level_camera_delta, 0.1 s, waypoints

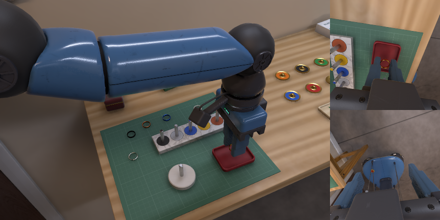R 98 305 -36, 0 100 0, 26 0 -97, 94. L 101 446 347, 0 100 0, 33 0 -94, 20. Base. Camera 489, -7 69 72, 100 9 0

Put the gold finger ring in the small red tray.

R500500500 L500524499500501500494 B501499500
